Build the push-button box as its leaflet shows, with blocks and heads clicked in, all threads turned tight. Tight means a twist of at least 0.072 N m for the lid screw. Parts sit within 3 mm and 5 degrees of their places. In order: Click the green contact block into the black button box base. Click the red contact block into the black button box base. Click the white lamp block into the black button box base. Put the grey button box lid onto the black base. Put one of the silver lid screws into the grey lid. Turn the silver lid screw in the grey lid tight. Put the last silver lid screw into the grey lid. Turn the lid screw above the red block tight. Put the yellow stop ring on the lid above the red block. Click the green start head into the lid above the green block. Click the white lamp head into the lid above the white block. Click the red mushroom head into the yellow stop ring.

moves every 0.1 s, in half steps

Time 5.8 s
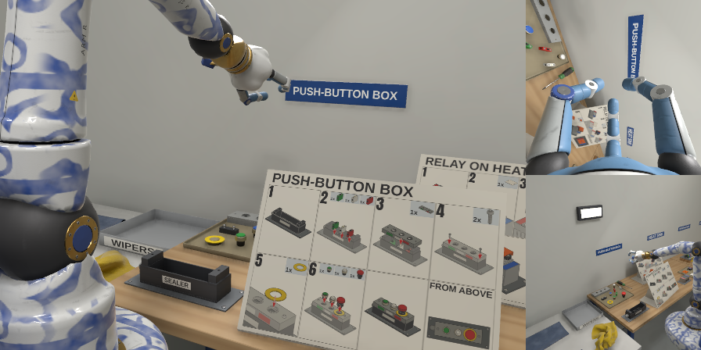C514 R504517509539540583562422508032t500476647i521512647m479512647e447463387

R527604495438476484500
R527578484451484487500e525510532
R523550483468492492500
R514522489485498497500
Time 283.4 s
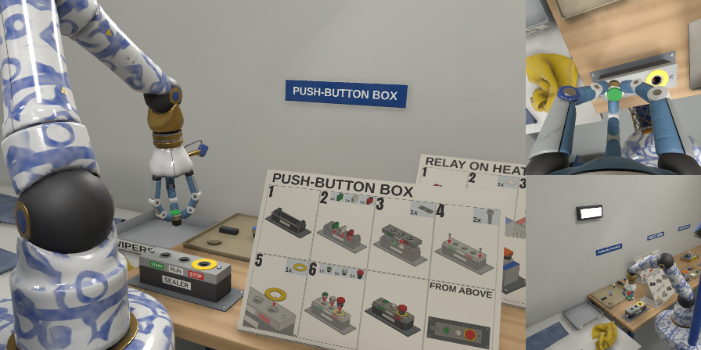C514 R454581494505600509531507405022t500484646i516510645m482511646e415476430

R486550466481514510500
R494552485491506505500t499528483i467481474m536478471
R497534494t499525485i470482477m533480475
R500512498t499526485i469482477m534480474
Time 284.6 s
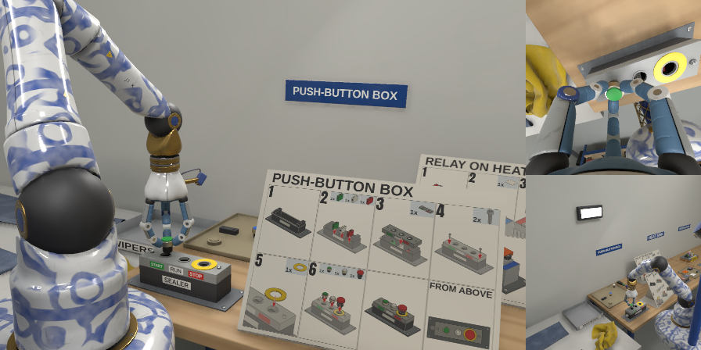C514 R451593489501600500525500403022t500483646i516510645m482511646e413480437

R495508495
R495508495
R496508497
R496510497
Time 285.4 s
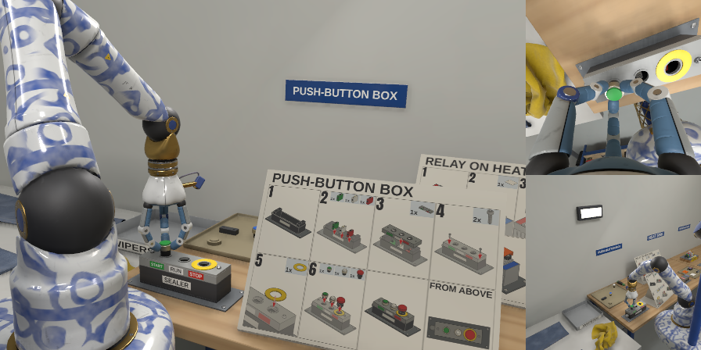C514 R450594488501600500525500403022t500483646i516510645m482511646e413480437

R500500500t499523487
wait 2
R500504500500502500500t499522488i473486482m529482479
R500508500
R500510502
R500510502498500500500t499525485i470483478m533480475
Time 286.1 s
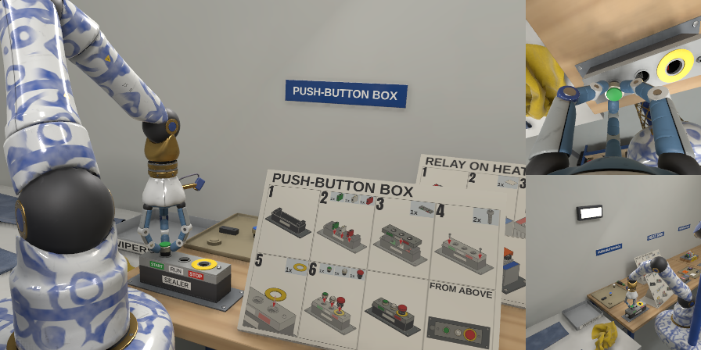C514 R450595488501600500524500403022t500483646i516510645m482511646e412481438

Rt499528483i467481474m536479471
Rt499530480i465480470m539477467
Rt499530480
Rt499530481i465480471
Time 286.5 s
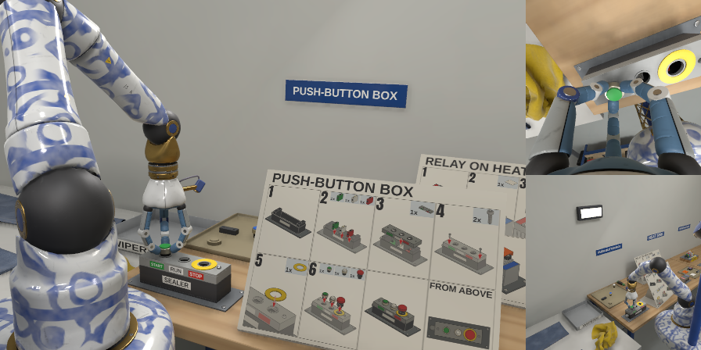C514 R450596488501600499524499403022t500484646i516510645m482511646e412482439

Rt499522488i474485482m530483480
Rt500508497i490494496m511493495
Rt500499500i500500501m500500501
Rt500499500i501500500m499500500
Rt500498499i501501499m499500499
Rt500498499i501501499m499501499
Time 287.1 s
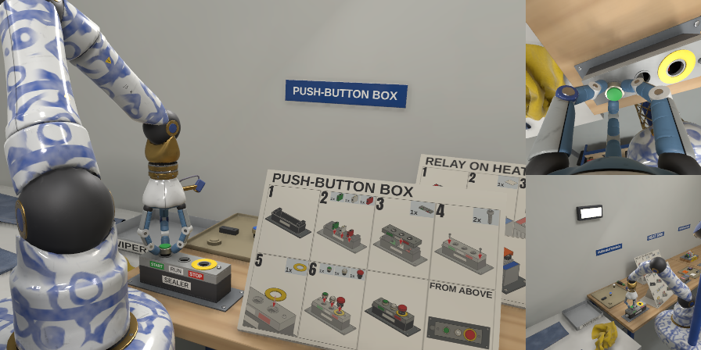C514 R450596489501600499524499403027t500481646i518511646m479512646e412482439

Rt500493500i505502500m496502500
Rt500490500i509504500m492504500
Rt500492501i508503501
Ri504502501m497501501
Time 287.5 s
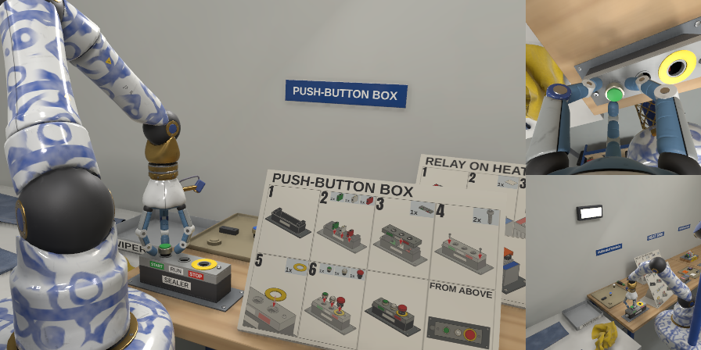C514 R450596489501600499524499403043t500472646i525515646m473515646e412482439

Rm501500501
Rt500499500m502499500
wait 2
R499498496
R497496492
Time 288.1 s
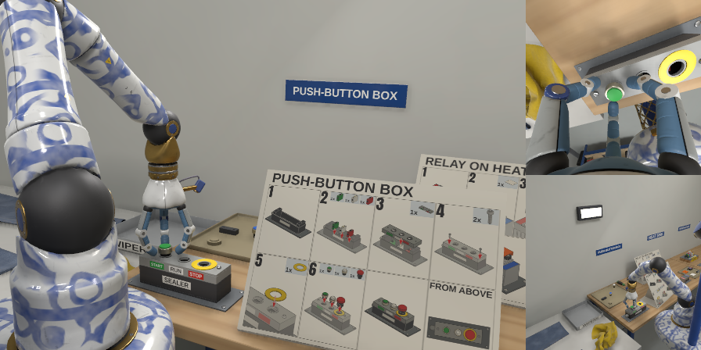C514 R450596488501600499524499403044t500470647i526515647m474515646e412482439

hold
hold
hold
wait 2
Rt500505500i496497500m504498500
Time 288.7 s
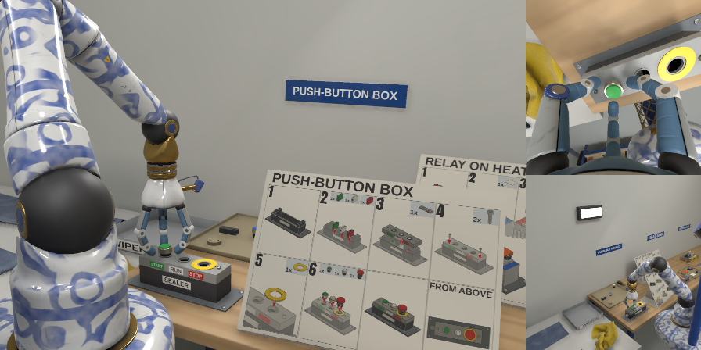C514 R450596488501600499524499403044t500470647i526515647m474515646e412481438

hold
Rt500505500i496497500m504498500
Rt500505500i495498500m504498500
Rt500505500i495498500m504498500
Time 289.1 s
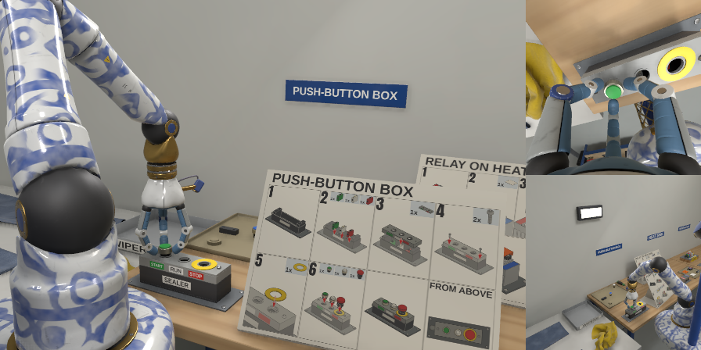C514 R450596488501600499524499403033t500476646i521512647m479512646e412481438

Rt500505500i495498500m504498500
Rt500502500i495497500m504498500
Rt500499500i500499500m504498500
Rm504497500
Rt500514494i484490491m514492492
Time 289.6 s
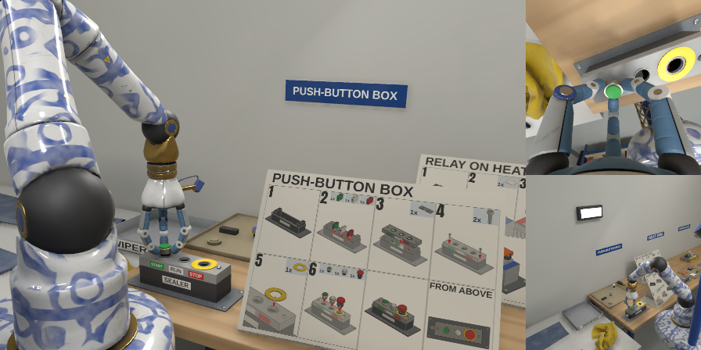C514 R450596488501600499524499403027t500478647i519511647m483510647e412481438

Rt500525487i470483480m527484481
Rt500525487i469483479m528484480
hold
hold
R500506500t500527484i465480473m531482475
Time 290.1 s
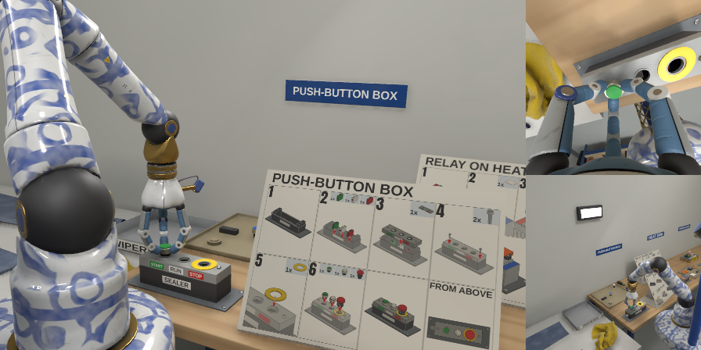C514 R450596488501600499524499403022t500481646i517510646m484509646e412481438

R500512500t500528483i464479472m533481473
R500518500t500530482i463478469m535480471
R500520498t500533478i459476463m538479466
R500524498500500502500t500536474i457475457m540477460
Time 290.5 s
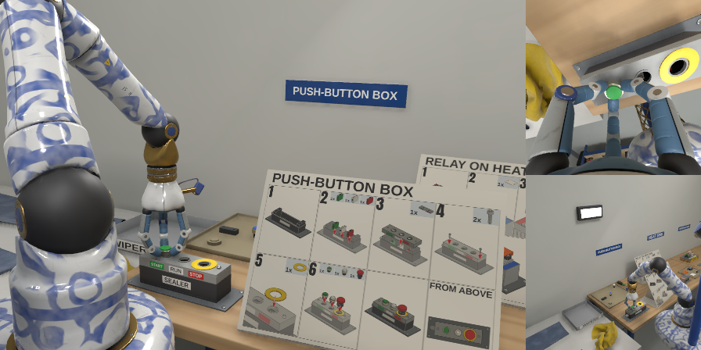C514 R450598488501600500524499403022t500481646i517510646m485509645e412482439

R500522500t500537472i455474454m542476457
R500522500t500537473i456474455m541476458
Ri456474456
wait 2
R500514498
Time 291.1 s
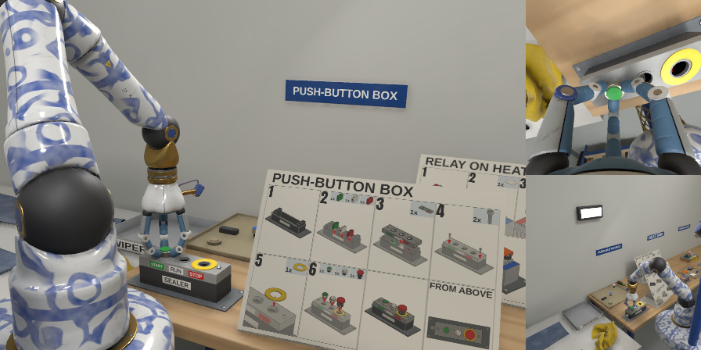C514 R450598488501600500524500403021t500482645i517511645m485509645e413482440

R500508498
R500502500
R500496500
hold
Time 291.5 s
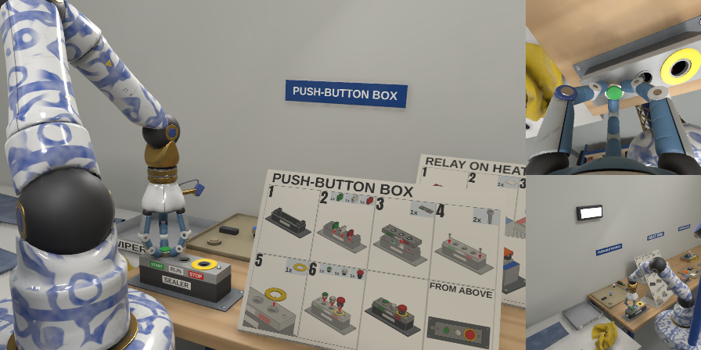C514 R450598488500600500524500403021t500482645i517511646m485509645e413482439

hold
R500496500
R500494500
hold
Rt500535475i457474458m540477461
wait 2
Rt500519490i474484483m524486484
Rt500501500i499500500m501500500
Rt500499500i501500500m499500500
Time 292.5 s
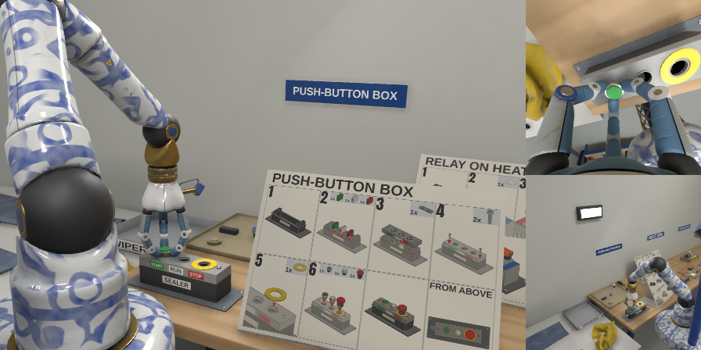C514 R450597488500600500524500403025t500481646i518512647m483510646e413482439

Rt500499500i501500500m499500500
Rt500499499i501500499m499500499
Rt500498499i501501499m499501499
Rt500498499i501501499m499501499
hold
R502484500t500499500i501501500m498501500
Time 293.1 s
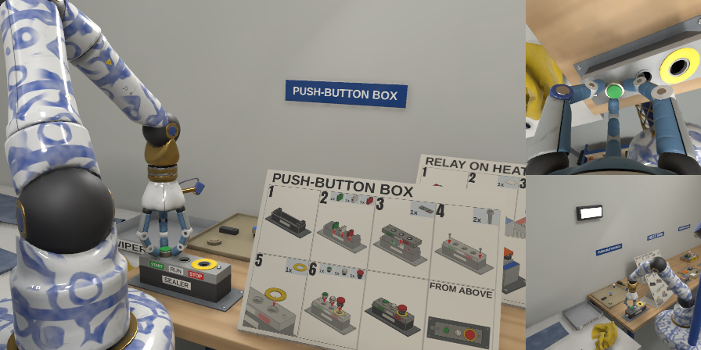C514 R450597488500600500524500403030t500478645i521513646m481511645e413481439

R502458500502500498500t500498501i502500500m497501501
R507438509505492495500m497501501
R515434522509482489500t500498501
R522446531512474484500t500498501
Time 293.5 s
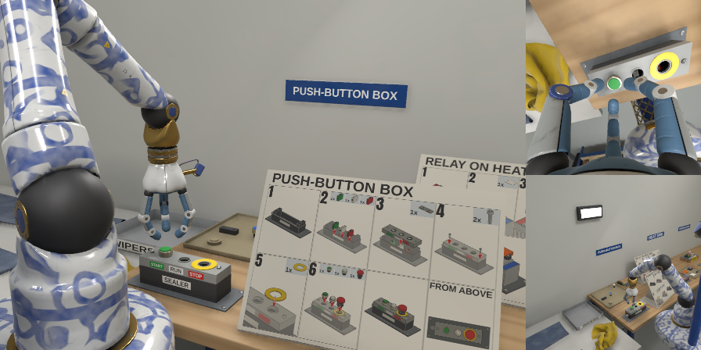C514 R452586490504600503530502405034t500476646i522513646m479512646e413477432

R525460537514470484500
R527472537516470484500t500496501i503502501m496502501
R527476539516470482500
R527476539516470482500t500497500i502501500m497502500
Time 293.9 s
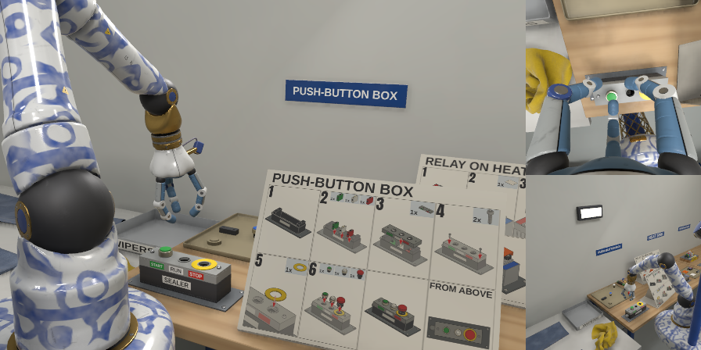C514 R458579498514598516550507414040t500472647i524514647m476514647e415474428

R527474539516470482500
R529474537516470482500
R527474537518470484500
R527476537518470484500
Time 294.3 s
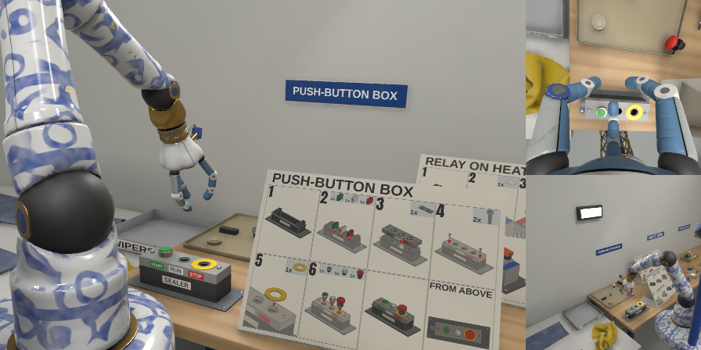C514 R463574507520593531569509428042t500471647i525514646m475515646e419472426

R529476539516470482500
R529476537516470482500
R527476537516468484500
R527476537516468484500
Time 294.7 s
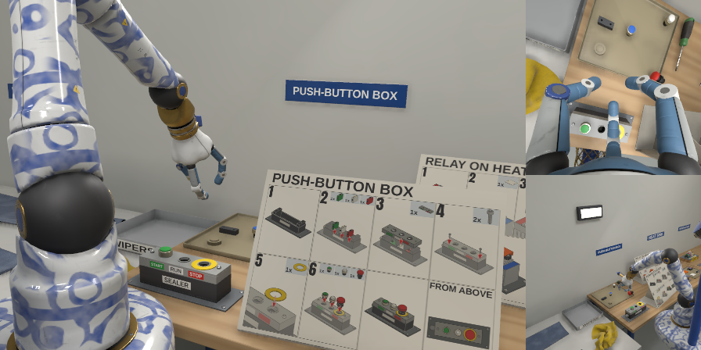C514 R469569515523586546584507446042t500471647i525514646m475515646e425470425

R529476537516470484500
R527476537518470484500
R529476537518470484500
R528476533516474486500
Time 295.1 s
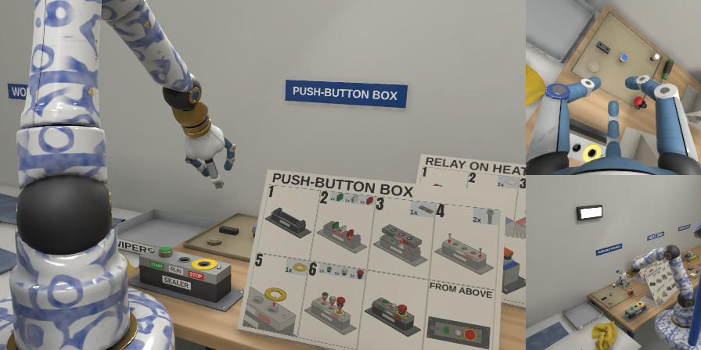C514 R475564523521577560594501466042t500471647i525514646m475515646e437468424

R522480527513478488500
R512484519509484491500
hold
hold
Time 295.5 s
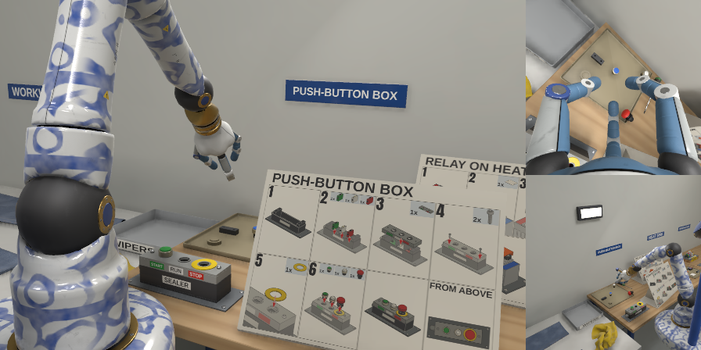C514 R478561528519572567597496477042t500471647i525514646m475515646e446468423

hold
hold
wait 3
R500502500
hold
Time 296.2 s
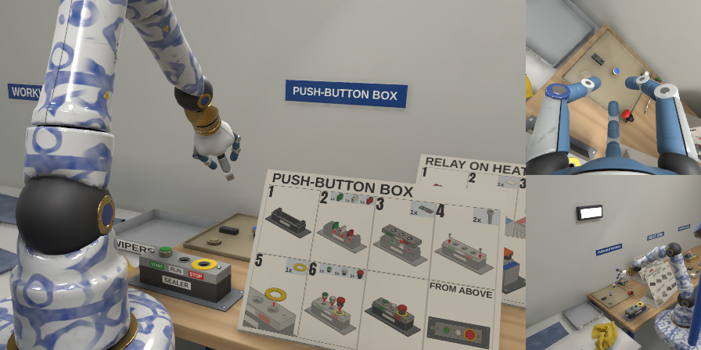C514 R478561528519572567597496477042t500471647i525514646m475515646e446468423

hold
hold
B502500499
B509499497
R500500500 B519498493
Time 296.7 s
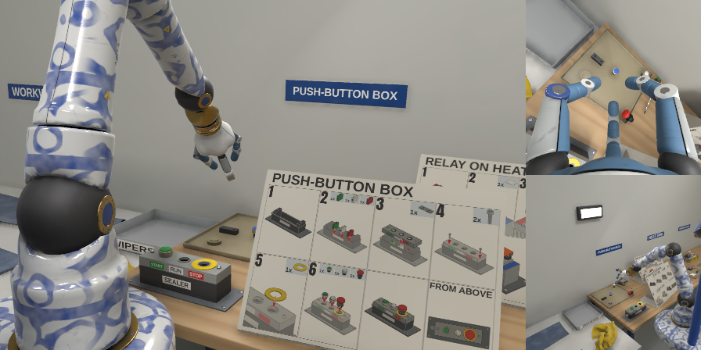C514 R479561528519571567597496477042t500471647i525514646m475515646e447468424

B529496490
B535495487
B538495486
B538495485
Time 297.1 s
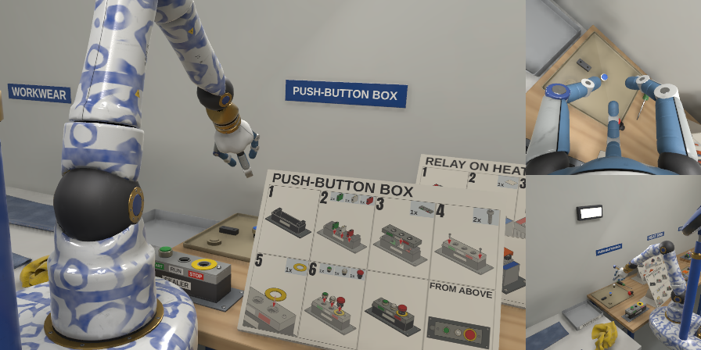C514 R491561539521572566596496473042t500471647i525514646m475515646e454468436

B536496487
B530496489
B521497492
B511499496
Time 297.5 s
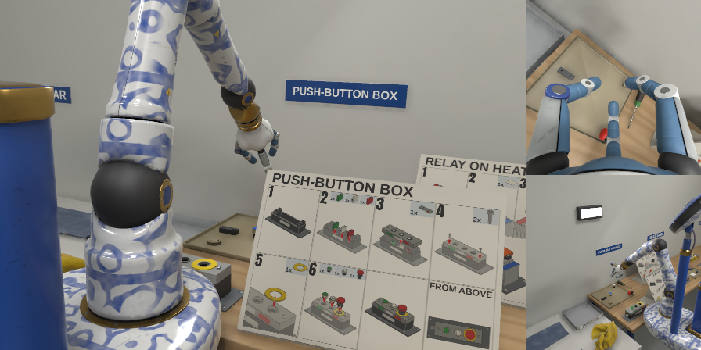C514 R502561549523572566595496470042t500471647i525514646m475515646e462468447

hold
hold
hold
hold
